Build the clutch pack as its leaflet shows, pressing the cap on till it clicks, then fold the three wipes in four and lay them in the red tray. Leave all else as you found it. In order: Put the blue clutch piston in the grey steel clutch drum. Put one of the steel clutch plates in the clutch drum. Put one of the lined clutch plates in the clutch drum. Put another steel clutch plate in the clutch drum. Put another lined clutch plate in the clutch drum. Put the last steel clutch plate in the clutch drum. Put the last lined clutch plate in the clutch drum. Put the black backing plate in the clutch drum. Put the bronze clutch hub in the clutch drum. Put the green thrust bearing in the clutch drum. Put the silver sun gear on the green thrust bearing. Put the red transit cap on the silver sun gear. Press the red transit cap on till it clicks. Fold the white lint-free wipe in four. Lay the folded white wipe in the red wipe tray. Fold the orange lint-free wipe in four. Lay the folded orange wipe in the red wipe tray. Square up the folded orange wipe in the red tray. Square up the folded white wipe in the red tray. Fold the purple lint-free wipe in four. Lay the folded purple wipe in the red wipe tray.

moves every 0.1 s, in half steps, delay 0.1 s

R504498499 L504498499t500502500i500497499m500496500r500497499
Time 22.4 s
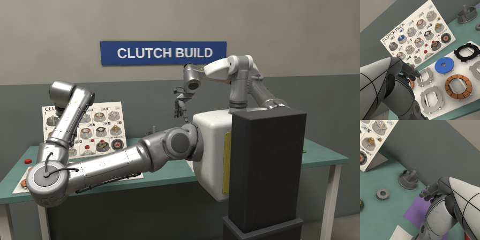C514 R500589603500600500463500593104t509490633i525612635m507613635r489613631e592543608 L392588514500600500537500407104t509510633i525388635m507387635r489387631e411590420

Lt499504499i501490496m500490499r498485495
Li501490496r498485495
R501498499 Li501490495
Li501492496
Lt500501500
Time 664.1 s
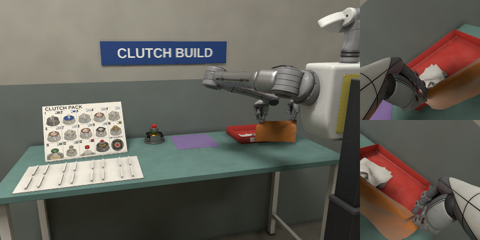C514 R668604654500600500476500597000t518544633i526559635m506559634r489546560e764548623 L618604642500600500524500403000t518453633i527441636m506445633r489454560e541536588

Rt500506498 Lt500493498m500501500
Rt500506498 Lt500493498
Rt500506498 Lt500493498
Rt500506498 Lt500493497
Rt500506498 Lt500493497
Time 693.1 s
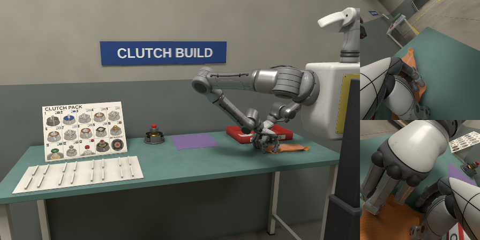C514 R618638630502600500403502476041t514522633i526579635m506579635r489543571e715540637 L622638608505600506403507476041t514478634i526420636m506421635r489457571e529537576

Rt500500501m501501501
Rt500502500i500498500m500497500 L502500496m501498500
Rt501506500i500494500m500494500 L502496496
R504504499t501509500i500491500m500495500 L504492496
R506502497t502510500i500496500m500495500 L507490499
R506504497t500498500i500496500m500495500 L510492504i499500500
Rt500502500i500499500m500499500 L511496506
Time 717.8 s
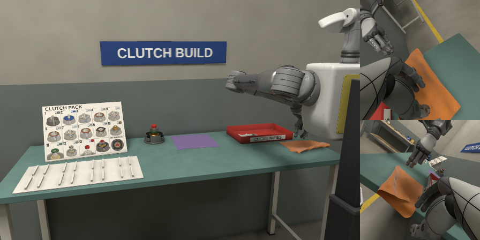C514 R724628665470595492408469477036t514525634i525577635m507577635r489543571e786548606 L667621624478597491411477460036t514476634i525424636m507424635r489457571e571543604

L451500486497496503500
L466500491497496503500
L480500494
hold
hold
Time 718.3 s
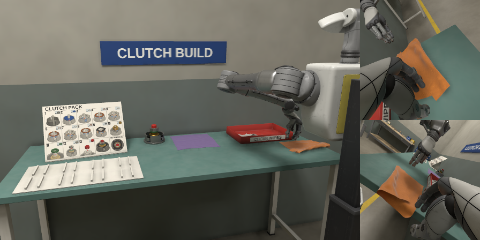C514 R724628665470595492408469477036t514525634i525577635m507577635r489543571e786548606 L655622621477597488414474457036t514476634i525424636m507424635r489457571e561542600

hold
L502502496
L504506496
L510512496500500503500
L514520495498500504500
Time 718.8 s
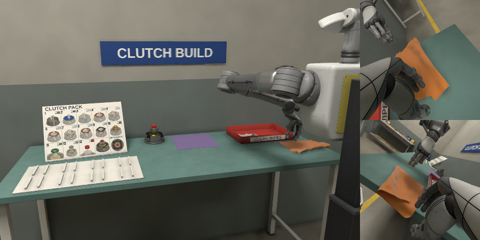C514 R724628665470595492408469477036t514525634i525577635m507577635r489543571e786548606 L656623621477597488414474457036t514476634i525424636m507424635r489457571e561543600

L519526493498500504500
L521528493498500504500e532518511
L521530493e532514511
L517532492500500503500e530520508
L509532495
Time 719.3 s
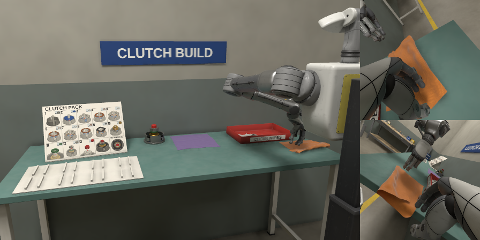C514 R724628665470595492408469477036t514525634i525577635m507577635r489543571e786548606 L661630620473595486415470457036t514476634i525424636m507424635r489457571e569546603

L504528496500500500500
L500520497
L500512497
L497504500500502500500
L494500506500504500500
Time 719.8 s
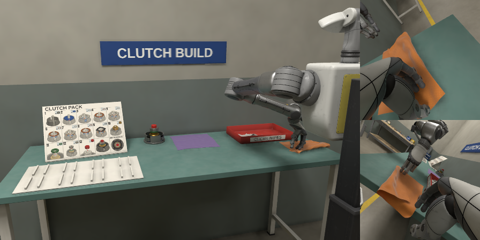C514 R724628665470595492408469477036t514525634i525577635m507577635r489543571e786548606 L663636620472595486415469458035t514476634i525424635m507424635r489457571e572551603

L493500513500506500500
L493500518500508500500
L492498521500510500500i500498500
L492498521501512499500
L494498522501512499500
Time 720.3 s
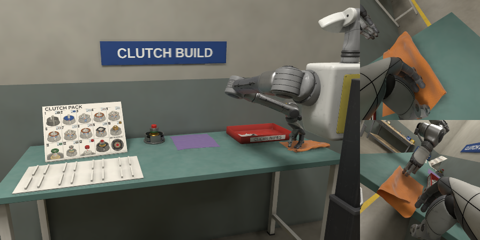C514 R724628665470595492408469477036t514525634i525577635m507577635r489543571e786548606 L661636624472595488412469464035t514476634i525424635m507424635r489457571e572549603

L492498521501512501500i500498500
L494498522501512501500
L494500522500512500500
L495500524500510500500i500499501
L495498524500510500500
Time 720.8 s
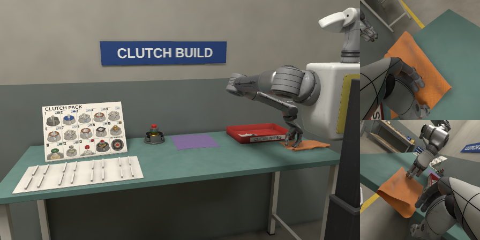C514 R724628665470595492408469477036t514525634i525577635m507577635r489543571e786548606 L660636631471595491408469474036t514476634i526423635m507424635r489457571e573546604

L495498521500510500500e518488507
L495500518501510501500
L498500510
hold
L497500497501500499500
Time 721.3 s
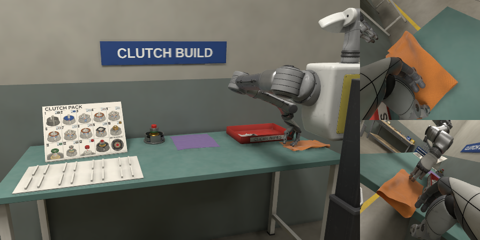C514 R724628665470595492408469477036t514525634i525577635m507577635r489543571e786548606 L659636636470595493407469481036t514476634i526424636m507424635r489457571e576544606

L497500497i500497500
hold
hold
L500500503500502500500
L498500510500506500500
L498500518500508500500
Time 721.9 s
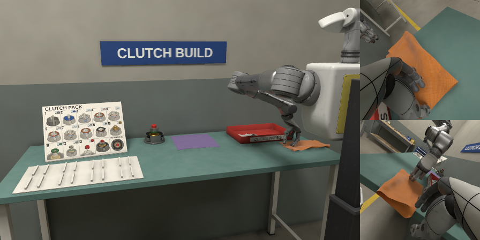C514 R724628665470595492408469477036t514525634i525577635m507577635r489543571e786548606 L659636636470595494407470482036t514476634i526424635m507424635r489457571e576544606

L498500521501510501500
L498500524501512501500
L498500524501512501500
L498500524500512500500
L498500524500510500500
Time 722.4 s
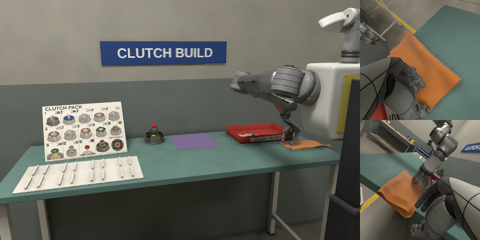C514 R724628665470595492408469477036t514525634i525577635m507577635r489543571e786548606 L659636643469595497405469491036t514476634i526424635m507424635r489457571e580544606

L499500525501510501500
L501500524501512501500
L502500520500512500500
L501500518500508500500
L501500516503506500500
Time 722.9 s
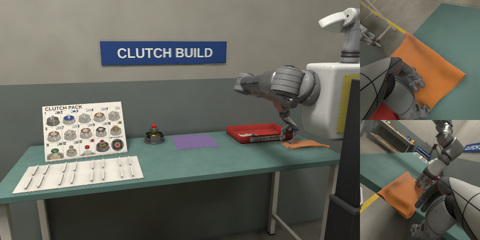C514 R724628665470595492408469477036t514525634i525577635m507577635r489543571e786548606 L660636649469595500405469501036t514476634i526423635m507424635r489457571e584546607

L501500510503506500500i499498501
L500496503
L499492499e507492502
L499484499
L497476497
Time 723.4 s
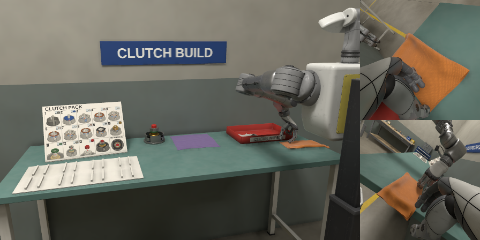C514 R724628665470595492408469477036t514525634i525577635m507577635r489543571e786548606 L660635652470595502405470505037t514476634i525422636m507424635r489457571e586545608

L499468490i501501499
L500466486i501502499
L500476489
hold
hold
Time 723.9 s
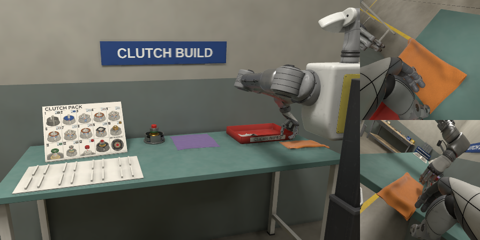C514 R724628665470595492408469477036t514525634i525577635m507577635r489543571e786548606 L661629651469595502405469505036t514476634i526423635m507424635r489457571e584541608

L500498497
B500499500
B500492500
B499479500
B498466500
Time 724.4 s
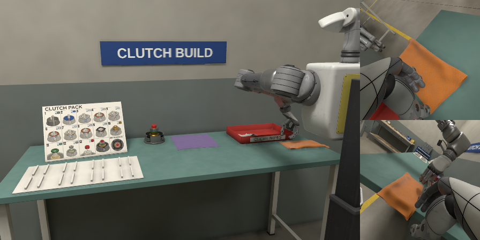C514 R726627666471595492407470477036t514525634i525577635m507577635r489543571e790548606 L662629651470595502405470505036t514476634i526423635m507424635r489457571e588541609

B498458500
B499456499
B499461499
B499471500
B499485500
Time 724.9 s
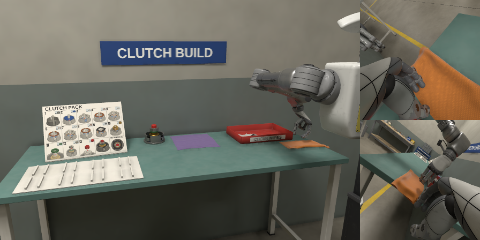C514 R747628670470595492408469478036t514525634i525577635m507577635r489543571e807548610 L684629655469595502405469505036t514476634i526423635m507424635r489457571e606541612

hold
hold
hold
hold
hold
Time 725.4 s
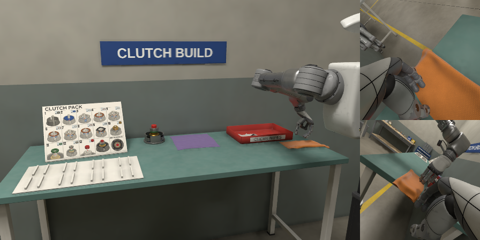C514 R748627670471595492407470477036t514525634i525577635m507577635r489543571e811548610 L685629655470595502405470505036t514476634i526423635m507424635r489457571e609541613

hold
hold
hold
hold
hold
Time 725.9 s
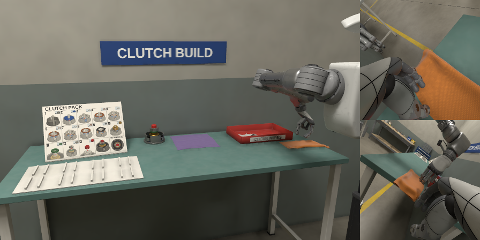C514 R749628670470595492408470477036t514525634i525577635m507577635r489543571e811548610 L686629656469595502405469505036t514476634i526423635m507424635r489457571e609541613

R497500497t500498500i500502500m500502500 L502498496t500502500i500497500m500497500
R493500496500500503500t499495500i500506500m500506500 L504496493500498500500t499506500i500494500m500493500
R489502494t499491500i500509500m500509500 L507496487500496503500t499509500i500491500m500490500
R486504494498500504500t498489500i500510500m500510500 L509496483498494504500t498511500i500490500m500489500
R482508493498500507500t498489500i500511500m500511500 L515494478500492506500t498511499i500489500m500489500
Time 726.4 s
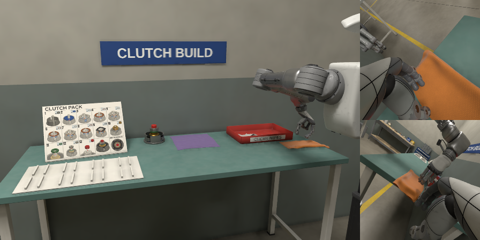C514 R748629670469595492408468477049t513518634i525584635m507584636r489543571e811549611 L687629654468595501405468503051t513482634i526416635m507415635r489457571e610540613

R478510491500500508500t498489500i500511500m500511500 L520492475500490506500t498511499i500489500m500490500
R472512488498500510500t498489500i500511500m500511500e490540501 L525492471500490506500t498511500i500489500m500489500
R469514488498500510500i500508500m500508500e489544500 L525492471498490507500
R471514489498500510500e487548498 L526494469498488507500
R469514491498500510500e486548497 L526494469498488507500t500501500
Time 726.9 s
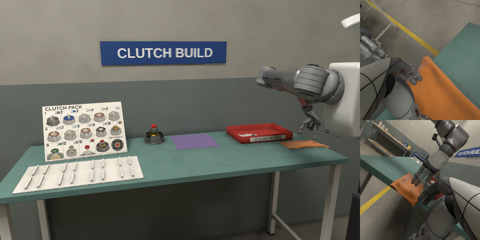C514 R741632668461592490411460478081t511503634i525600636m507600636r489543571e809558610 L693627648463593497407463495082t511498634i526400635m507400635r489457571e616537614

R471516489498500510500e484540501 L528496471498488510500
R469516488497500511500 L530498474498490510500
R469514488497500511500e482540501 L535500475498490510500
R471514489498500510500e483546494 L533502480500492511500
R471514489498500510500 L536506482498492513500
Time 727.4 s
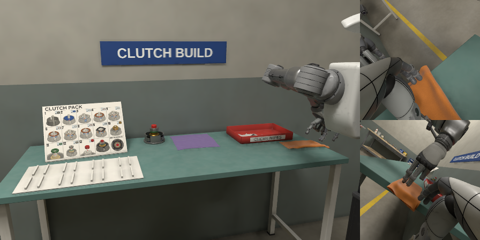C514 R734636666453588488415452479083t511502634i525600636m507600636r489543571e807565609 L700627642456589492412455487083t511498634i526400635m507399635r489457571e624535615

R469516488498500510500 L537508487498494513500
R468514489498502510500e480538500 L538510491498494513500
R469512488497502508500e480544494 L537512492498496513500
R469510488497500508500 L537516492500496514500e568532487
R466510488500500508500 L534518492501496513500e561546486
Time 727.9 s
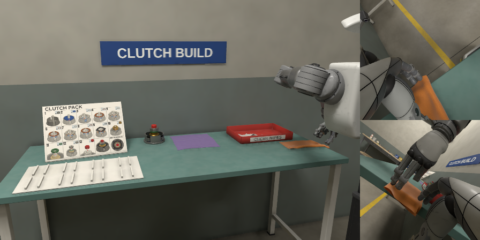C514 R725641663445582486420443481082t511502634i525600636m507600636r489543571e802577607 L711630639445582487419443483083t511498634i526400635m507399635r489457571e644539613

R465508489500500508500 L523526492500498511500e548556484
R466506488 L509532495500498508500e533556485
R466506488498500504500 L494534494500500506500e517548489
R466504488498500504500 L485530493498500504500e499542490
R466502488500500503500 L475520491500500503500e486536497
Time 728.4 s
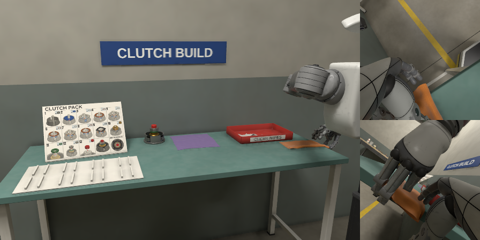C514 R717643661441579485423439481082t511502634i525600636m507600636r489543571e799581607 L715637638439577484425437482083t511498634i526400635m507399635r489457571e650550610

R465500486500500503500 L471508489e474522502
R465498486 L472502491
R466498488500500503500 L476500492
R468498489 L485498493
R471498489 L490498496
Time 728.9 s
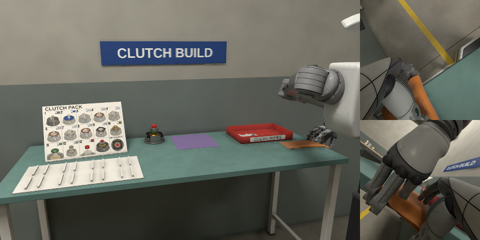C514 R708643659439577484425437481082t511502634i525600636m507600636r489543571e797584608 L708640636438577485426436482083t511498634i526400635m507399635r489457571e643554611

R476498490
R480498491
R486498494500500503500
R490496496
hold
